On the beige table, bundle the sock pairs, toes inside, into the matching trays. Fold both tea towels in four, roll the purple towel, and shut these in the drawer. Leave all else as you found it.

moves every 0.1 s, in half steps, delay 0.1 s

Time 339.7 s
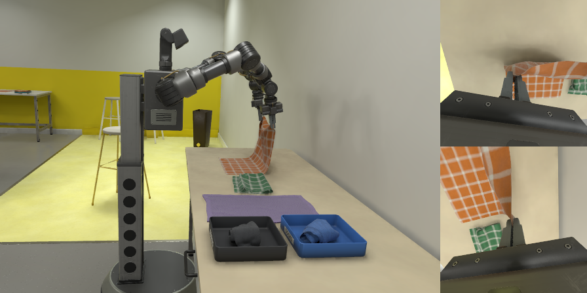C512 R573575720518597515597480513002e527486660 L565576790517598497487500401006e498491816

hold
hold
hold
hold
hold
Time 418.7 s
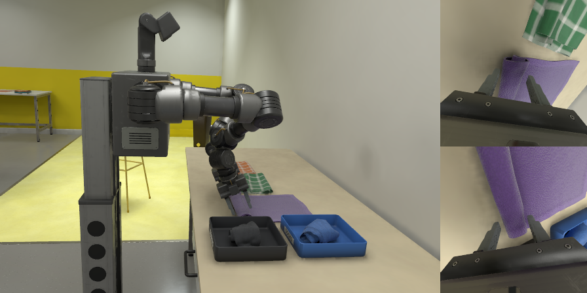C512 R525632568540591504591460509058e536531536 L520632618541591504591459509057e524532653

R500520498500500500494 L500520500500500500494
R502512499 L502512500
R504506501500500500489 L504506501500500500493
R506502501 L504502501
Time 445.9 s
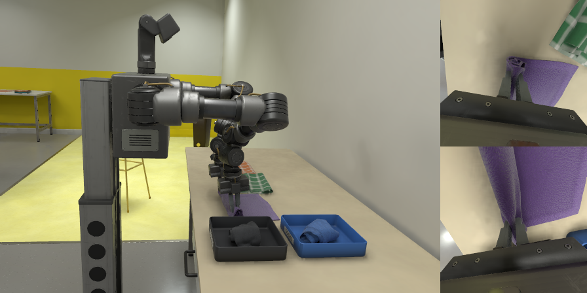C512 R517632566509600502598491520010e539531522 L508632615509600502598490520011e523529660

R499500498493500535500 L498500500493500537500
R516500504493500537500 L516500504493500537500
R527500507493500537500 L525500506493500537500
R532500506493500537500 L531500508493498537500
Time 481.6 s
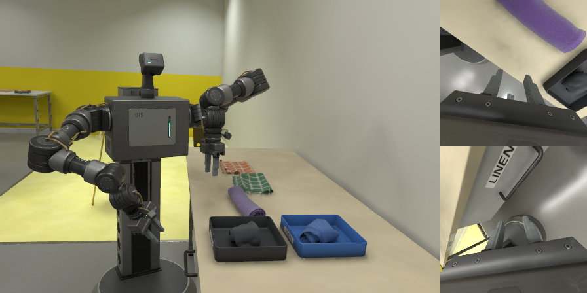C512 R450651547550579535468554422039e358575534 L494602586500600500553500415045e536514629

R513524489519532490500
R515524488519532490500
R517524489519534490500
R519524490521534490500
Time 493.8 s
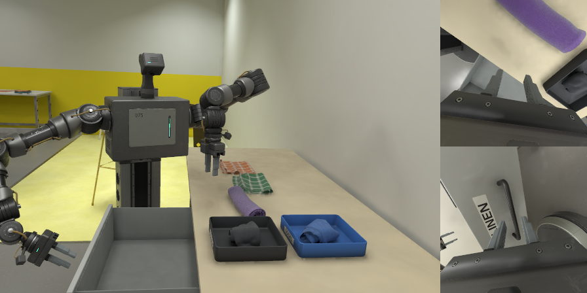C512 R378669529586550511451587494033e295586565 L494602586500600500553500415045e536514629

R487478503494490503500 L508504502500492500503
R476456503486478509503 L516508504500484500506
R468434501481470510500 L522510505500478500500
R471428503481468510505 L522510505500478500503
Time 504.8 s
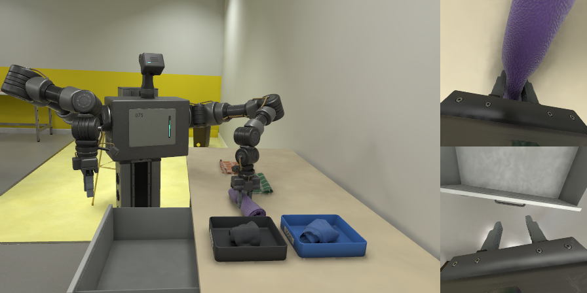C512 R394606528500600500546500411050e337519545 L529639593500600500596500526028e556540639

hold
hold
hold
hold
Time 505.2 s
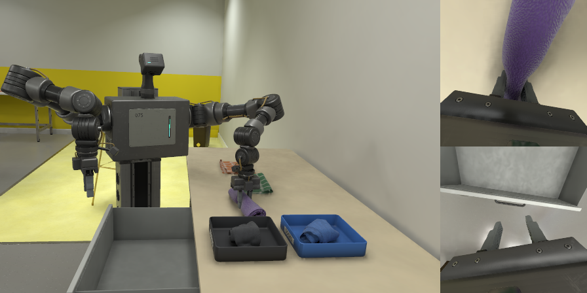C512 R394606528500600500546500411050e337519545 L529639593500600500596500526027e556540639

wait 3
L500498500
L500492500
L500482500
L499476502
L497470501500500500497
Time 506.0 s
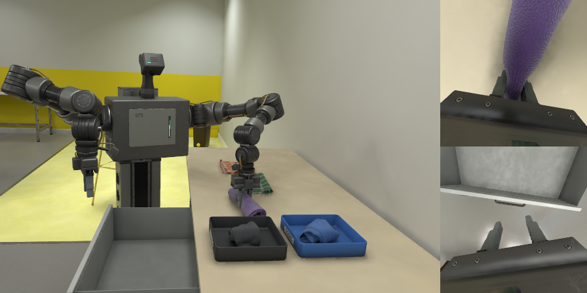C512 R394606528500600500546500411050e337519545 L529636593500600500596500526026e556539640

L496464500
L494456499
L492450498
L489442499
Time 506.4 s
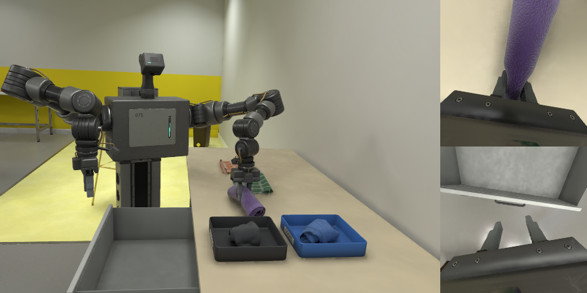C512 R394606528500600500546500411050e337519545 L528629593500600500596500526025e556535641

L487436500e487454507
L488444501
L494468499
hold
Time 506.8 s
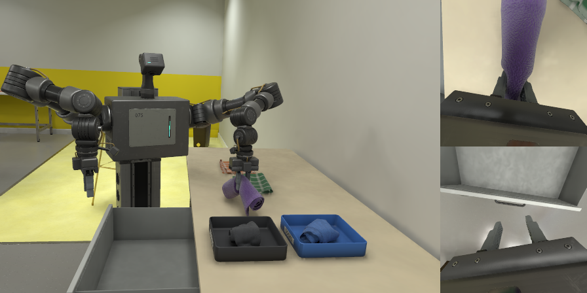C512 R394606528500600500546500411050e338519545 L526618593500600500596500526025e554527643

hold
L502502501
hold
hold
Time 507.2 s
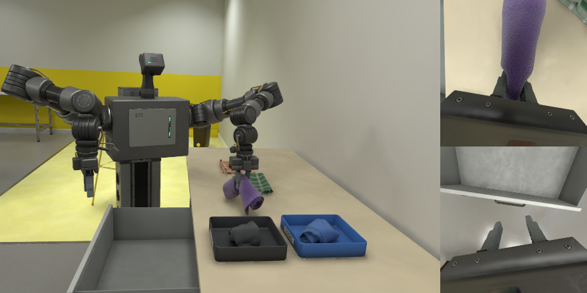C512 R394606528500600500546500411050e338519545 L526618593500600500596500526025e554527643

hold
L499500502
hold
hold
hold
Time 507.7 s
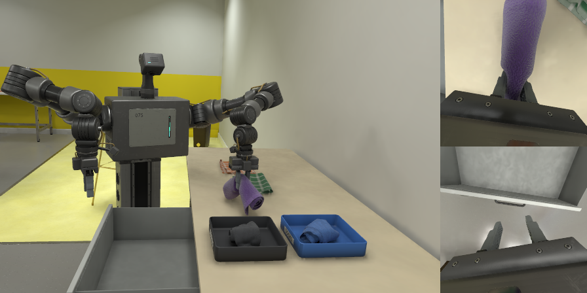C512 R394606528500600500546500411050e337519545 L526618593500600500596500526025e554527643

hold
hold
hold
hold
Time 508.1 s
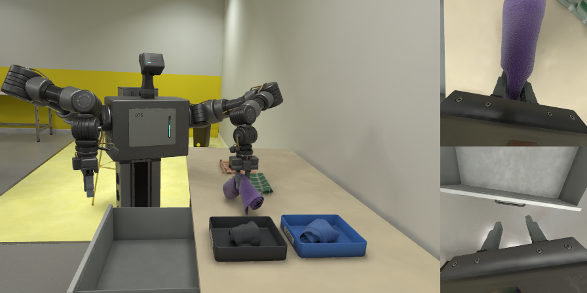C512 R394606528500600500546500411050e337519545 L526618593500600500596500526025e554527643

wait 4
L486488497500512500500
L469478495500522500500
L458472494501528498500
L456474493501528498497
L454476492500530500500
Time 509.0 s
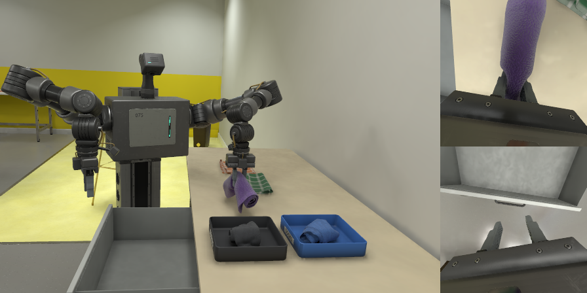C512 R394606528500600500546500411050e338519545 L521615592500600500599500515025e552524641

L454482492500530500500
L453486491500528500500
L451490490500528500500
L446494490500532500500e469484473
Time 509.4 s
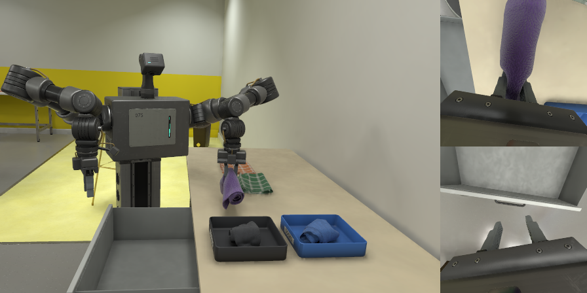C512 R394606528500600500546500411050e338519545 L512611591500600500600500496023e547521636

L442498490500534500500e466486469
L438498488500534500500e462488465
L433500486499534502500e459494461
L427500485500536500500
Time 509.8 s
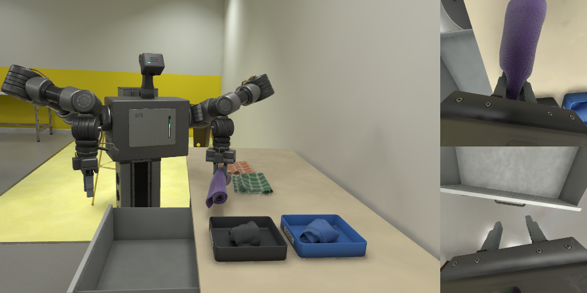C512 R394606528500600500546500411050e337519545 L501611588500600500597500474023e540519630

L422502485500536500500
L421500484500536500500
L420500481500534500500
L420500481500534500497
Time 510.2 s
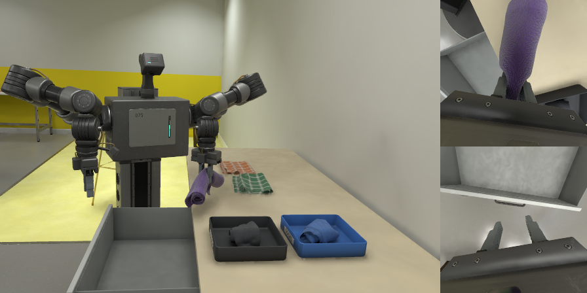C512 R394606528500600500546500411050e338519545 L487611585500600500588500452023e531518621

L417502482499534502500e431494460
L417502482499536502500
L420502481500536500500
L422502482500536500500
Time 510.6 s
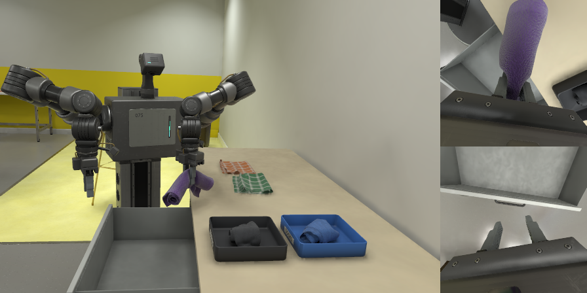C512 R394606528500600500546500411050e338519545 L471611581500600500574500433022e518517613

L424502481500536500500
L430502482499534502500
L434504484500534500500
L440504485500534500500
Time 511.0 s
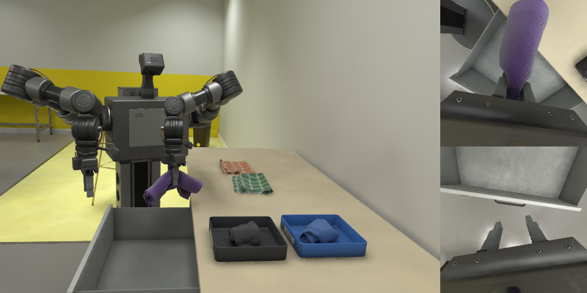C512 R394606528500600500546500411050e338519545 L456612578500600500556500417021e505517607

L445504485500536500500
L453504487499536502500e451496490
L459506488499534502500
L467512490498528499500
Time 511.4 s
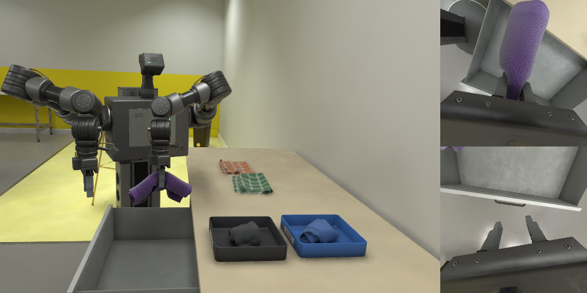C512 R394606528500600500546500411050e337519545 L445613575500600501535500406021e494518604

L472520490498520499500
L473534491500514500500
L478546491499512502500
L484556492500514500500
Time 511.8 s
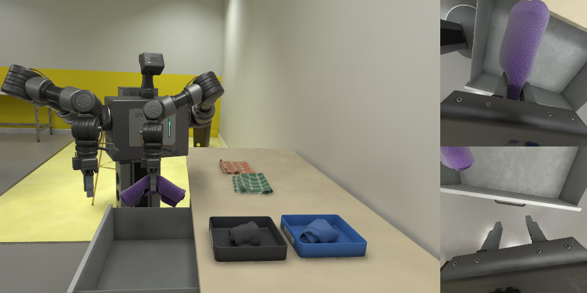C512 R394606528500600500546500411050e338519545 L439616572500600500521500402021e487520602

L490560493500512500500
L493562496500508500500
L499566497
L501572498
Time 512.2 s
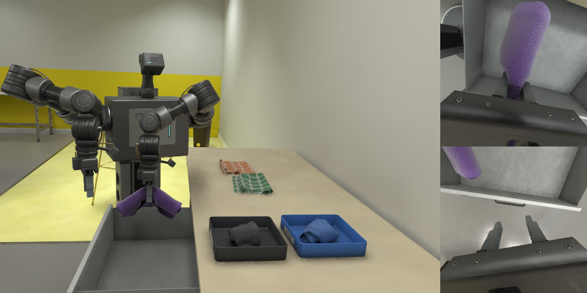C512 R394606528500600500546500411050e337519545 L436628571500600500514500401021e483528598

L500578500
L500584500e498576483
L500588500e504592484
L501596498e509604487
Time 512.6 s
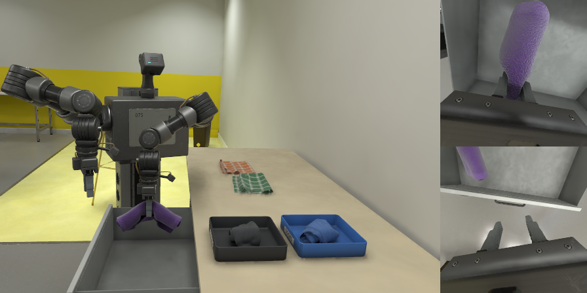C512 R394606528500600500546500411050e337519545 L436643571500600500514500401021e482540595

L501594498e506608492
L502564501e505574496
L499526502
hold
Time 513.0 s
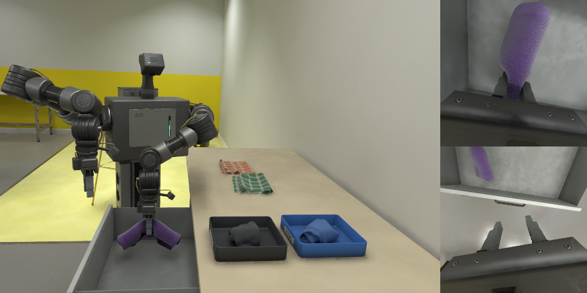C512 R394606528500600500546500411050e337519545 L436660571500600501514501401021e484560593

hold
hold
hold
L500498500500502500500
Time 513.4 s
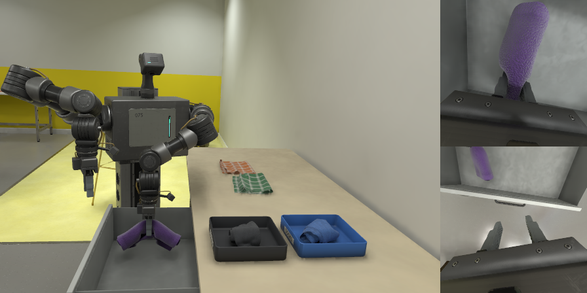C512 R394606528500600500546500411050e337519545 L436661571500600500514500401021e484560593

L501498498
hold
hold
hold
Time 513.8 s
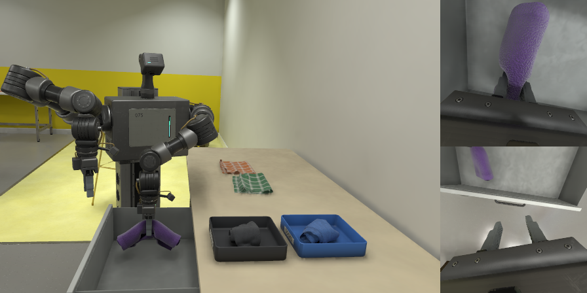C512 R394606528500600500546500411050e337519545 L436660570500600500513500401021e484560593

hold
hold
hold
hold
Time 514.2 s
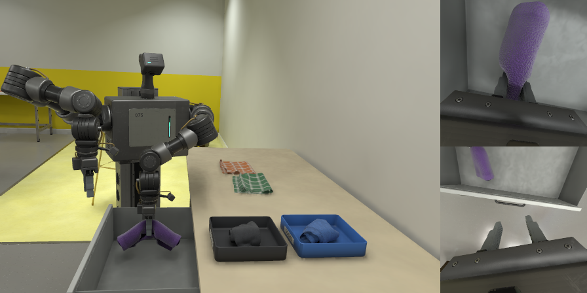C512 R394606528500600500546500411050e338519545 L436661570500600500513500401021e484560593

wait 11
L501500503
L502510505
L500520509
L501528512
L500530513e504530502
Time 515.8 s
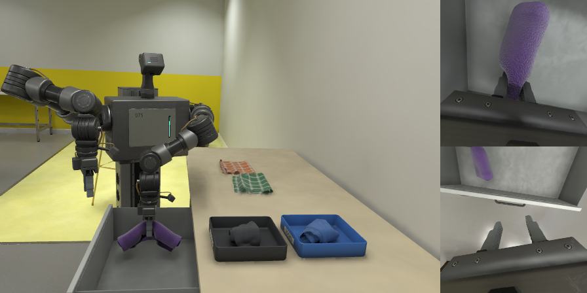C512 R394606528500600500546500411050e337519545 L436662571500600500513500401021e484561593

L501532516e512548504
L500532518e515554506
L498534521e514552507
L497534523e503546506
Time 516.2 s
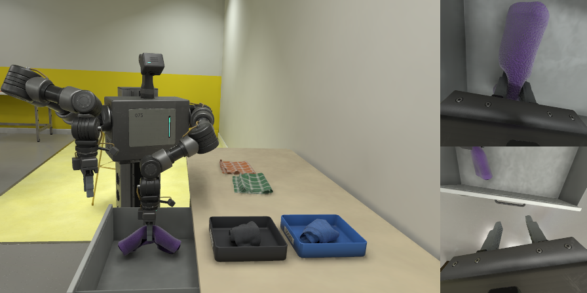C512 R394606528500600500546500411050e337519545 L436668574500600500513500401021e485569594

L497534523e503532506
L497532523
L500530522
L499528520
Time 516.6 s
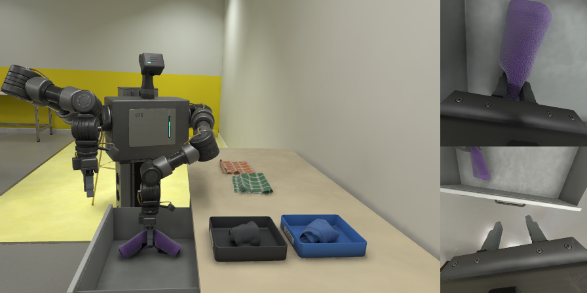C512 R394606528500600500546500411050e337519545 L436675578500600500513500401021e486577595

L499526520
L499526520e503532508
L499524515e506536510
L500524513e506534510
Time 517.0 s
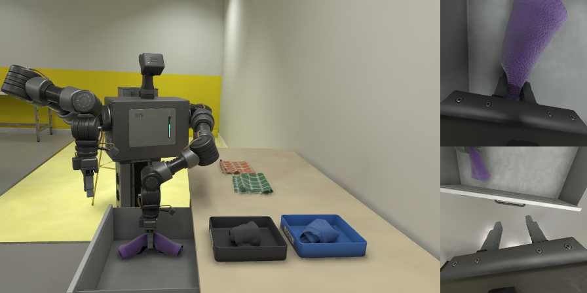C512 R394606528500600500546500411050e337519545 L435681582500600500513500401021e486581596

L499522511e501526507
L499520506
L498514504
hold
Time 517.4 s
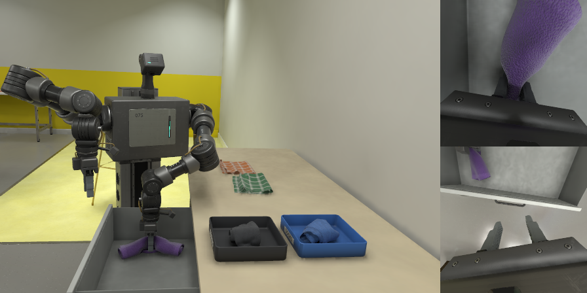C512 R394606528500600500546500411050e337519545 L435685584500600500513500401021e487587598

hold
L500502500
hold
L500502500500500500516
L501502498
L500502496500500500537
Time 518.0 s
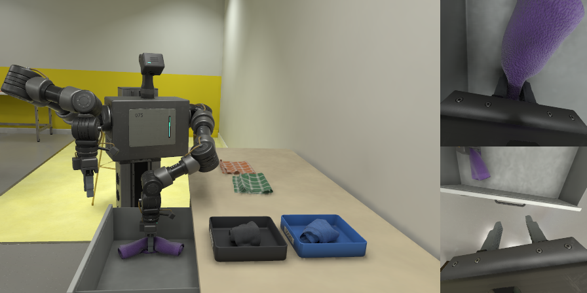C512 R394606528500600500546500411050e337519545 L435686584500600500513500401026e487587598

L501500494
L500498496500500500532
L500496496
L500492496500500500515
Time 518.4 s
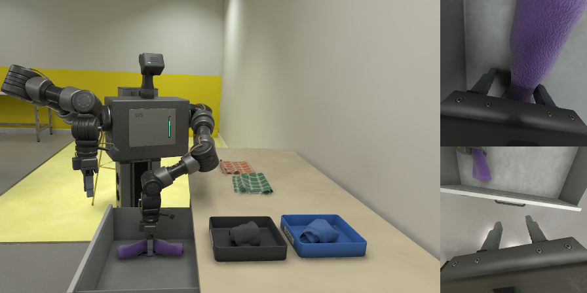C512 R394606528500600500546500411050e337519545 L435685584500600500513500401079e487587598

L502486496
L501476498
L501466498
L501454498
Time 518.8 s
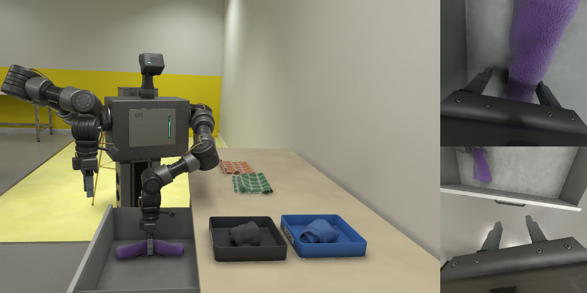C512 R394606528500600500546500411050e337519545 L435682583500600500513500401087e487586597

L501444498
L499434497
L499426497
L501416498e504426488
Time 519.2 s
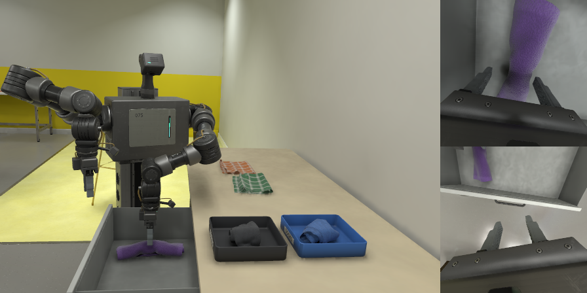C512 R394606528500600500546500411050e337519545 L435671582500600500513500401087e489579596

L501404498e506406489
L500418500e500420491
L499454502e499456497
hold
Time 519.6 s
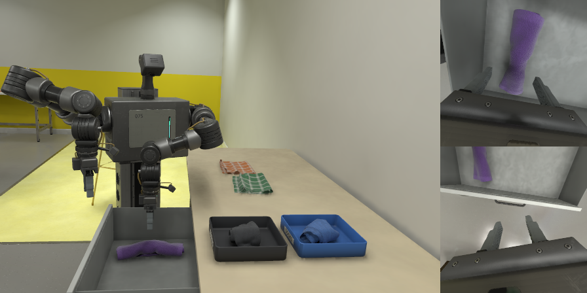C512 R394606528500600500546500411050e337520545 L435655582500600499513499401087e490564594

hold
hold
hold
hold
L476506490499500511506
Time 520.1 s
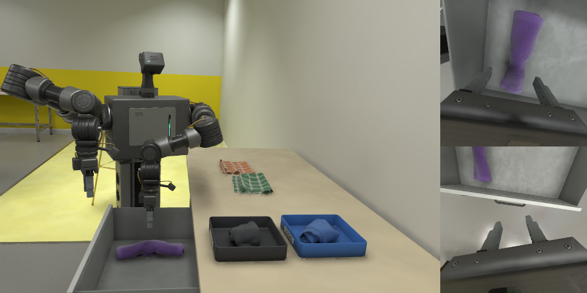C512 R394606528500600500546500411050e338519544 L435654582500600500513500401087e490562594

L449514481499500520511
L434520475498500526500
L436522476496500525506
L444526478495500527500
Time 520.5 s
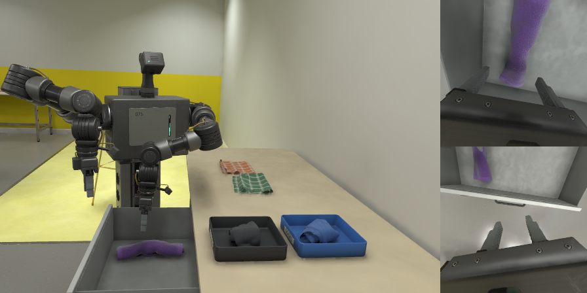C512 R394606528500600500546500411050e338519544 L428656579490599499513501401098e489566594

L451530481495500527506
L458532485495502527500
L464534491496502525500
L472540492
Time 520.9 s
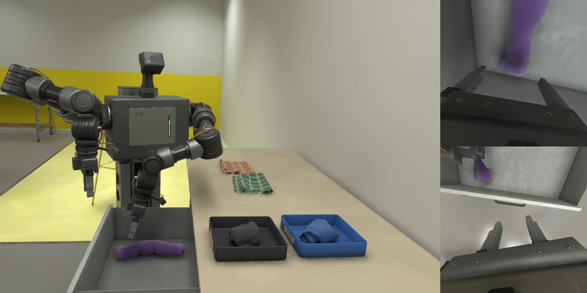C512 R394606528500600500546500411050e338519544 L418662575473596497513500401110e491575596

L480546494
L483552498499500502500
L488556498e478534507
L489558499e480532508
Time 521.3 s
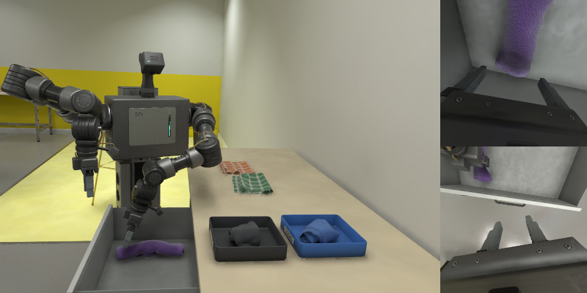C512 R394606528500600500546500411050e338519544 L413671574467594496512500401110e490583597

L492554498
L496550500
L497544501
L500526500
